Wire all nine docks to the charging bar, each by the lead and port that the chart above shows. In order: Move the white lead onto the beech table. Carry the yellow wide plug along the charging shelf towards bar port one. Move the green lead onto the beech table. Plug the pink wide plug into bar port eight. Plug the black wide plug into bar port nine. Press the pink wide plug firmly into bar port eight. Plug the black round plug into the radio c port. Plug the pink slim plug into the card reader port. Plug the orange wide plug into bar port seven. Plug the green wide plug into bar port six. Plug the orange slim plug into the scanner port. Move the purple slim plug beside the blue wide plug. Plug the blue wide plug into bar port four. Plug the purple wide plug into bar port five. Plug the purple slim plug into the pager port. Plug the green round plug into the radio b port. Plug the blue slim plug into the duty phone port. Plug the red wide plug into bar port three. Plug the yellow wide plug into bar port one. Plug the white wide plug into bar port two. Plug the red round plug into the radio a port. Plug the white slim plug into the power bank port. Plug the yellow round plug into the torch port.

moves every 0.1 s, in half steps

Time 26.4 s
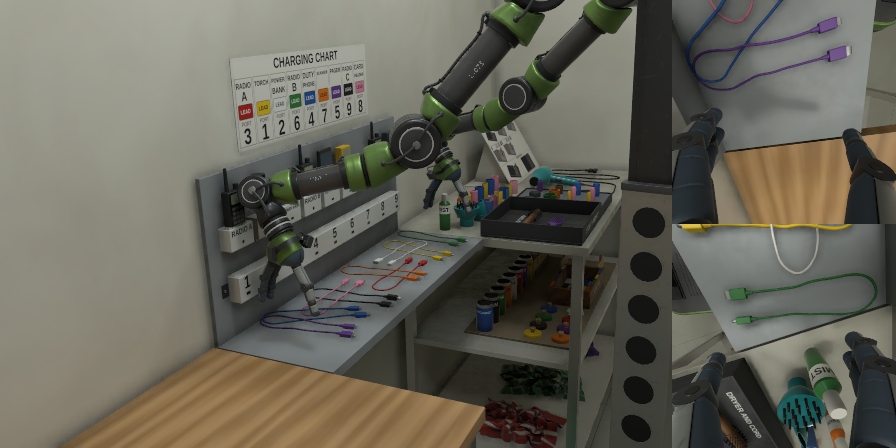C515 R577632769500600500427500569126t500425646i512574647m488574647e623545726 L466632594500600500573500431126t500575645i512426647m488426647e536551602

R504498498 L504498500
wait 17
R502498499501498502500t500501500i500499500m500499500 L504496498t500499500i500501500m500501500
R487494500504490509500t500509500i500491500m500491500 L511492495502504504500t500491500i500509500m500509500
R470490499511478517500t500512500i500488500m500488500 L524488490504508507500t500488500i500512500m500512500
R458486496517462530500t500511500i500489500m500489500 L544482490503516516500t500489500i500511500m500511500
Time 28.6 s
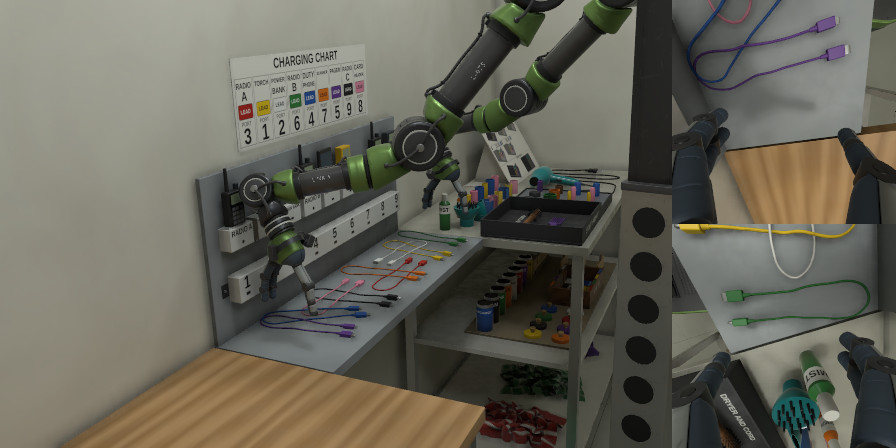C515 R575631769498600501425498566120t500430646i512568647m488568647e624547724 L466631594499600500572501431121t500570646i512432647m488432647e540554602

R460484491522448536500t500510499i500490499m500490499 L563474492502522521500t500489500i500511500m500511500
R476478483526434540500t500511500i500489500m500489500 L592460506497538521500t500489500i500511500m500511500
R502470477530426539500t500511500i500489500m500489500 L616446523493554517500t500489500i500511500m500511500
R542464468533420531500t500512500i500488500m500488500 L632436542488568508500t500489500i500511500m500511500
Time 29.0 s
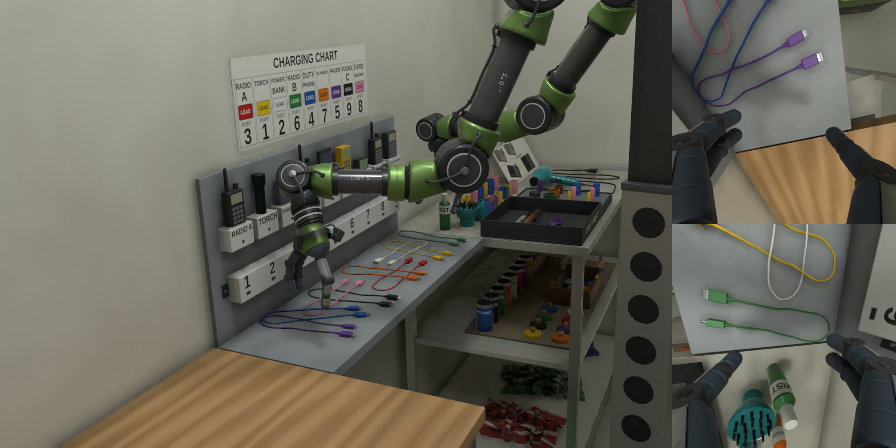C515 R568628767472595510410470532089t500446646i512552647m488552647e634559712 L480626594488599502556509418090t500554646i512447647m488447647e564567602

R577460462536418523500t500511497i500489496m500489496 L635434557485576501500t500489497i500511496m500511496
R613458458535420512500t500511492i500489491m500489491 L628436566486582498500t500489493i500511492m500511492
R638458455534424501500t500513485i500487484m500487484 L619442571488586499500t500488487i500513486m500513486
R652456455531434491500t500512487i500488488m500488488 L610446571493588504500t500488486i500512487m500512487
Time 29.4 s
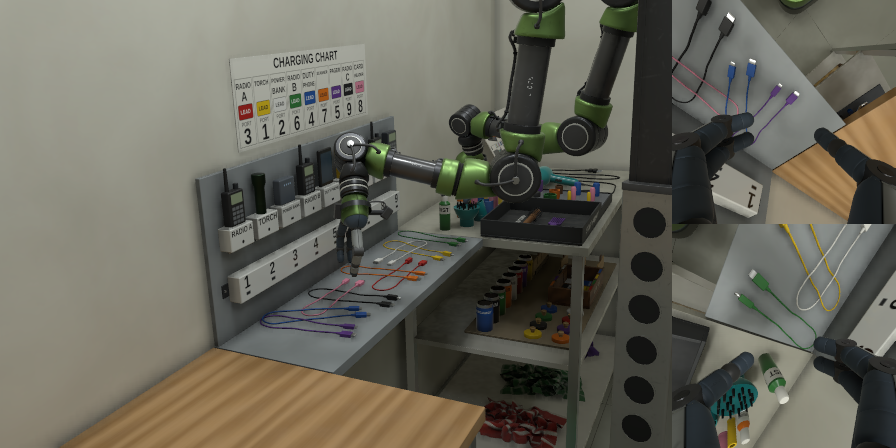C515 R584621761457590511410460481058t500461638i512536638m488536638e656570694 L502615604487599500513502401060t500539639i512463639m488463639e589572601

R657456452528442484500t500511491i500489492m500489492 L602450568497590508500t500489491i500511492m500511492
R655454453525450479500t500511497i500490498m500490498 L598450568501592511500t500489496i500510497m500510497
R655452453521454474500t500510499i500489499m500489499 L595452567503590512500t500490498i500511499m500511499
R652448455519460471500t500505500i500495500m500495500 L587456564505580511500t500494499i500506499m500506499
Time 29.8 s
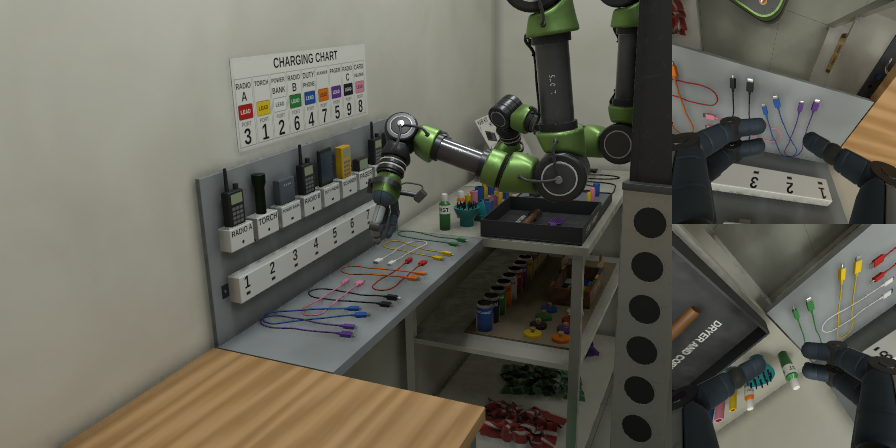C515 R607614754462592512417472451034t500474630i512525631m488525631e676572676 L516607615484599505467500406036t500527630i512474631m488474631e611571593

R646444453518464469500t500505500i500495500m500495500 L576462559507566510500t500494500i500505500m500505500
R630446456515470471500t500505498i500497499m500497499 L559470547505548506500t500497499i500502499m500502499
R608452461512476474500t500503500i500498500m500498500 L544478534506530504500t500493497i500505498m500505498
R580462472507482479500t500504498i500497499m500497499 L526488521503516501500t500498499i500502499m500502499
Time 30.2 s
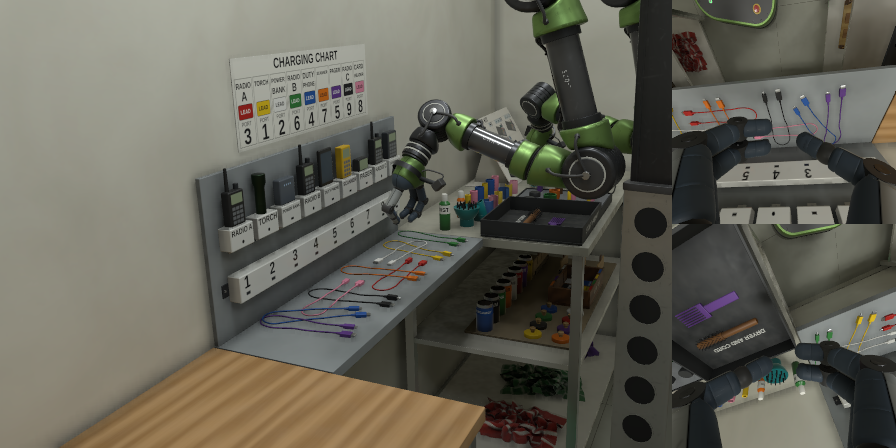C515 R633604745476596515428493431021t500481629i512519630m488519630e688569661 L530600625482597515433499425022t500520629i512481630m488481630e620568583

R557472479506488484500t500500501i500500501m500500501 Lt500495498i500504499m500504499
R532484489 L504498503t500502502i500499501m500499501
R515494495502498495500
Rt500499500
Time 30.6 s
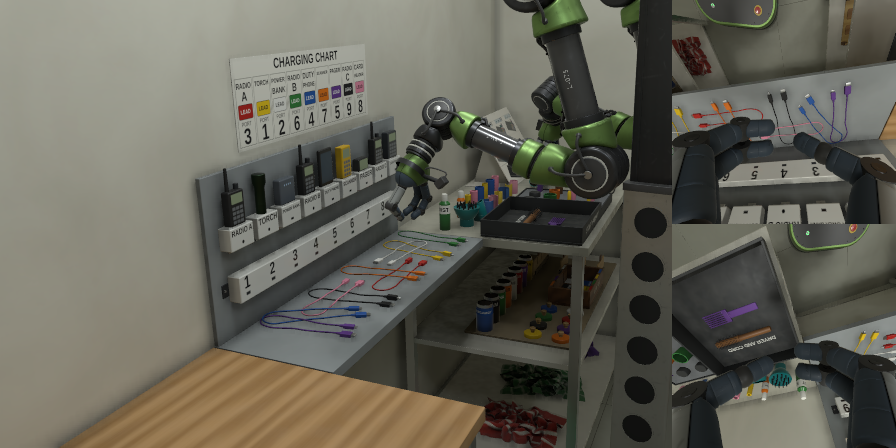C515 R641600743482597516431499427020t500481630i512518631m488518631e691567656 L531600626483597516431500427019t500519629i512482630m488482630e621567582

R502500499
hold
hold
hold
B503502503
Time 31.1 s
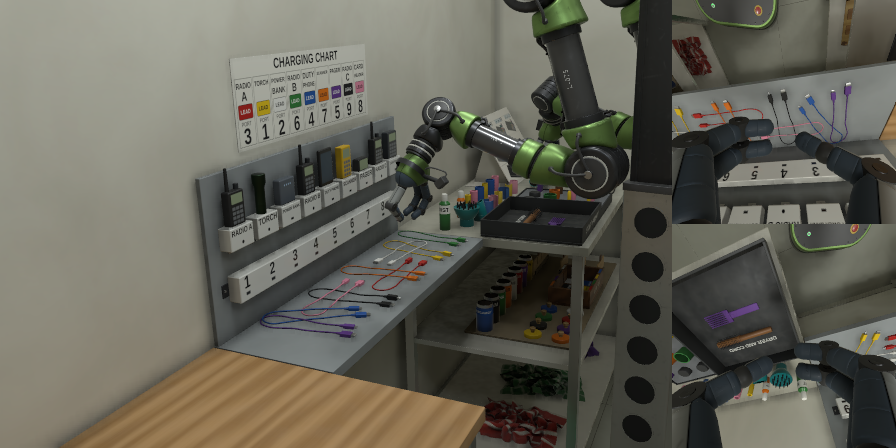C515 R641600743483597516431500427021t500480629i512518631m488518631e691567656 L531600626483597516431500427021t500520630i512482630m488482630e621567582

B512509513
B523519526
B534529539
B542535547
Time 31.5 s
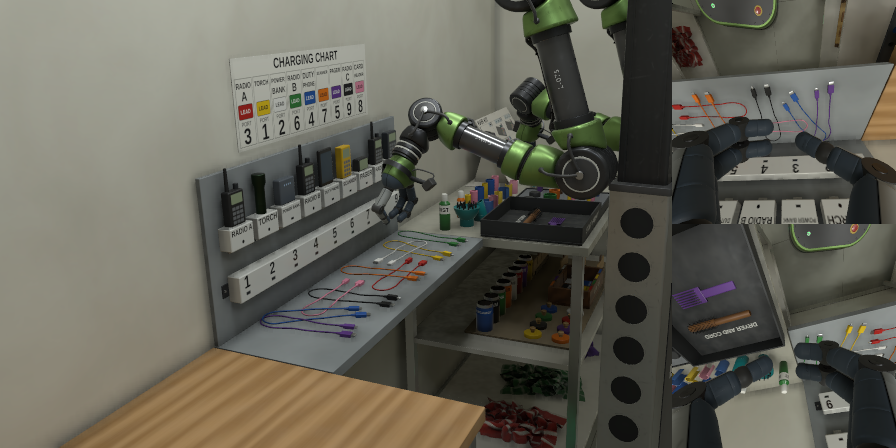C515 R619600743481597515438499422021t500480629i512518631m488518631e678567659 L520599617481597514438499422021t500520630i512482630m488482630e613568581

B546538551
B544538550
B539534545
B530526536
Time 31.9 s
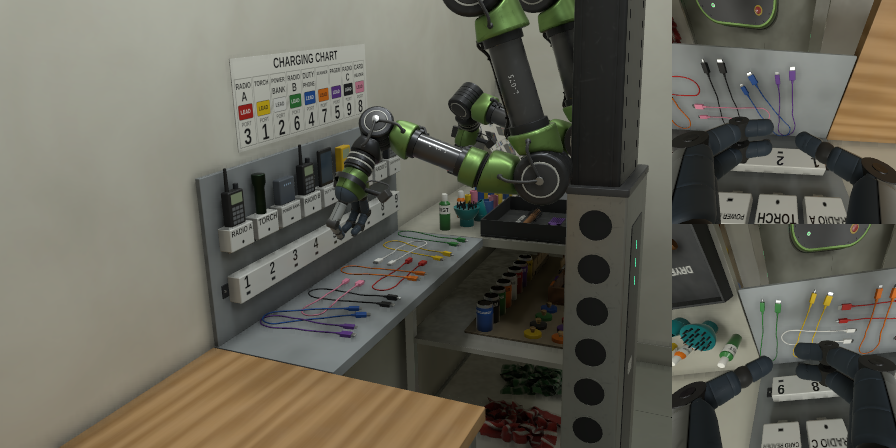C515 R577600738480597512449500414021t500480629i512518631m488518631e649567664 L495600600480597512449500414021t500520630i512482630m488482630e596567577

B519515523
L515494503500500502500
hold
L507496507
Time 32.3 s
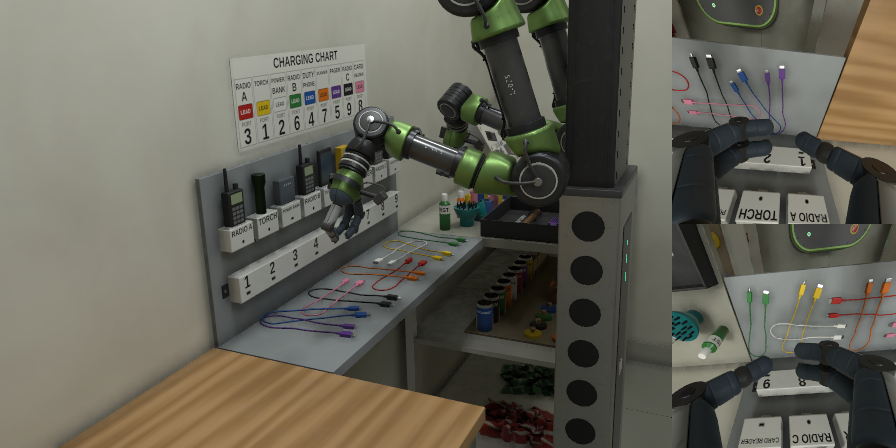C515 R572600736479597512451500413021t500480629i512518631m488518631e642567664 L495599596479597512451500413021t500520630i512482630m488482630e593567575

hold
hold
hold
hold
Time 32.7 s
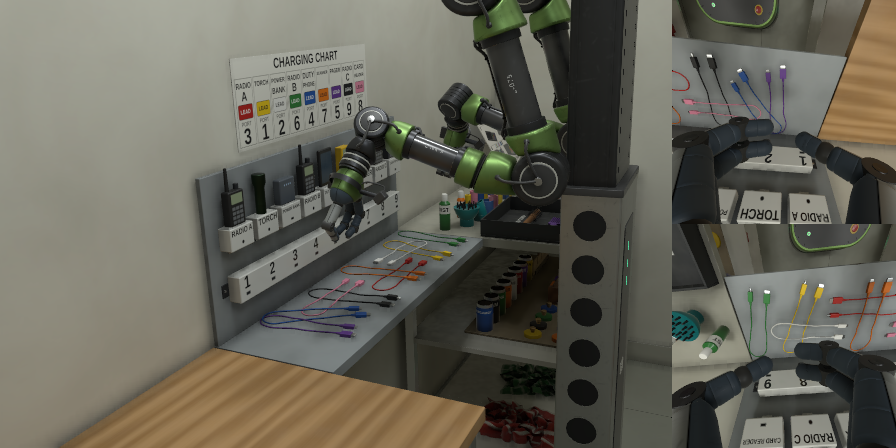C515 R572600737479597512451500413021t500480629i512518631m488518631e642567665 L494600597479597511451500413021t500520630i512482630m488482630e592567576

hold
hold
hold
hold
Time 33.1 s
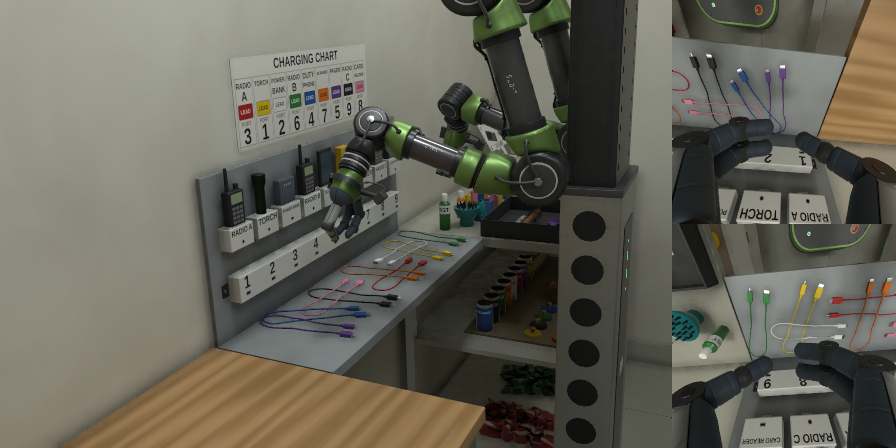C515 R572600736479597512451500413021t500480629i512518631m488518631e642567665 L494600597479597512451500413021t500520630i512482630m488482630e592567576

hold
hold
B500494500
B499481500
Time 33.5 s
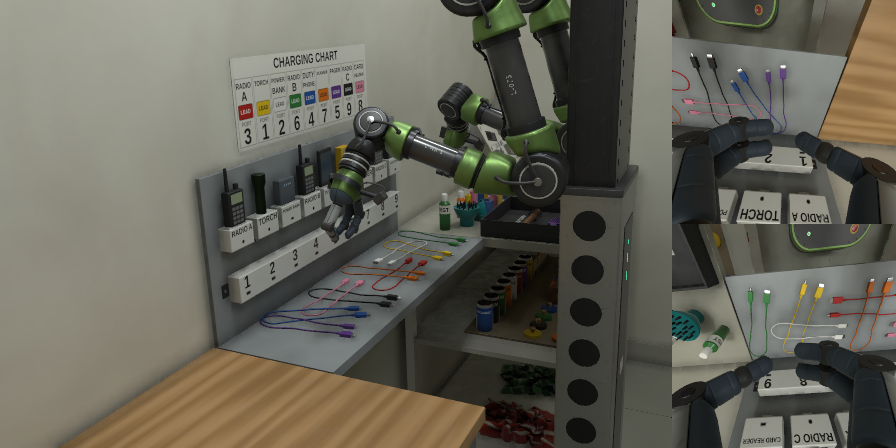C515 R572600737479597512451500413021t500480629i512518631m488518631e642567665 L494600597479597512451500413021t500520630i512482630m488482630e592567576

B497466500
B496455500
B497453500
B498460500
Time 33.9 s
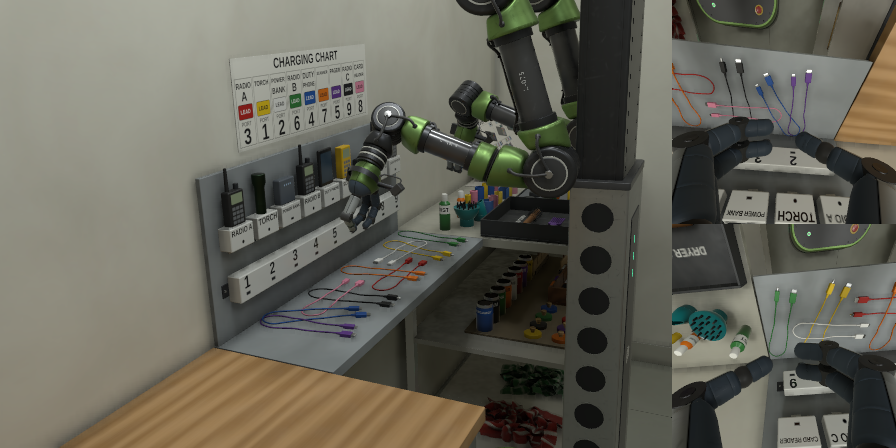C515 R583600754479597511451499413021t500480629i512518631m488518631e651567679 L505599614479597511451499413021t500520630i512482630m488482630e601567589

B498474500
hold
hold
hold
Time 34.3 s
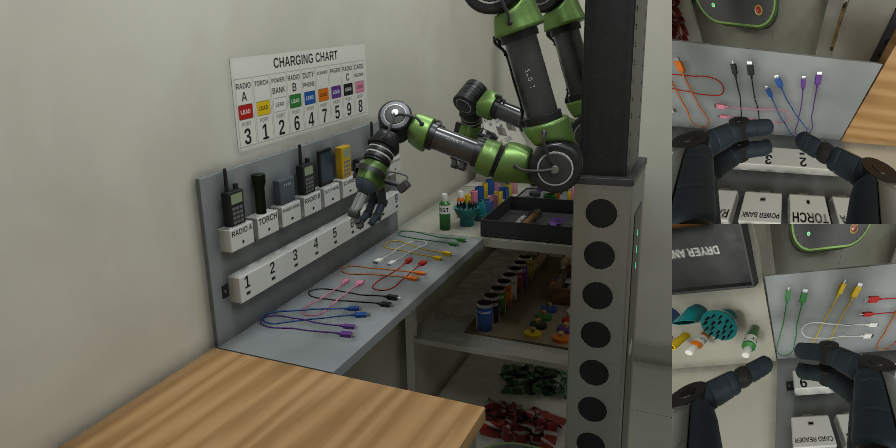C515 R585600756479597512451500413021t500480629i512518631m488518631e655567685 L507600616479597512451500413021t500520630i512482630m488482630e605567596

hold
hold
hold
hold
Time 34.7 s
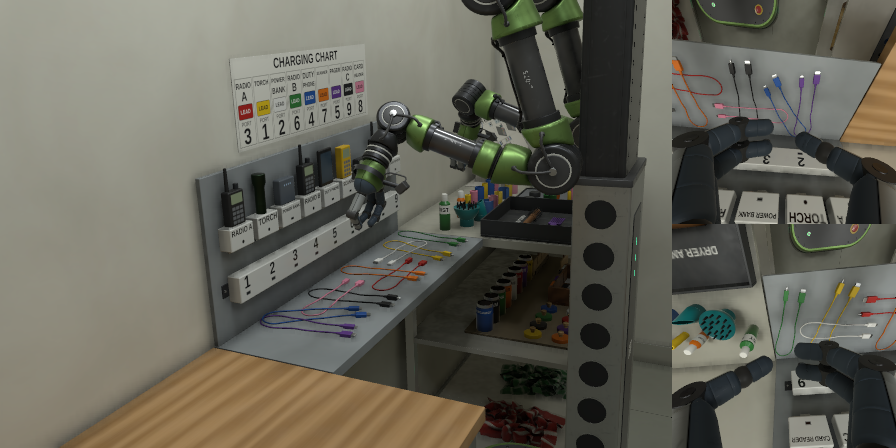C515 R585600756479597511451500413021t500480629i512518631m488518631e654567684 L507599616479597511451500413021t500520630i512482630m488482630e605567595

hold
hold
hold
hold
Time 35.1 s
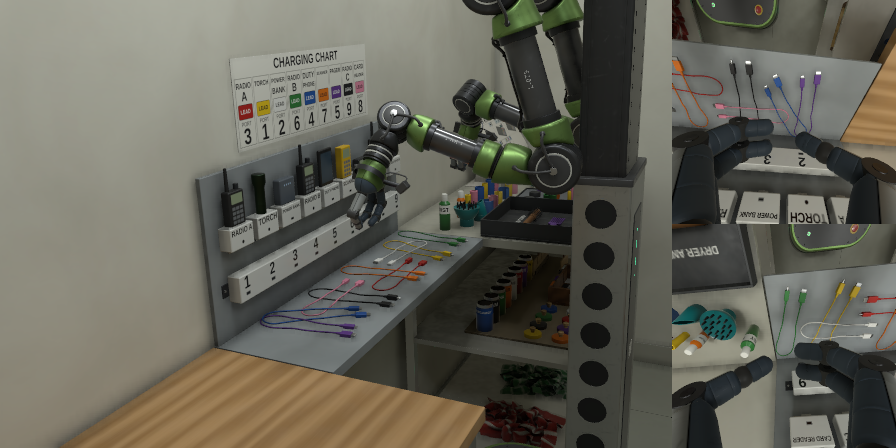C515 R585600756479597512451500413021t500480629i512518631m488518631e655567684 L507600616479597512451500413021t500520630i512482630m488482630e605567595

hold
R500518488500506502500 L509506523500506500500
R496540470501514504500 L516516546500514500500
R491564449501524506500 L524530575500530498500
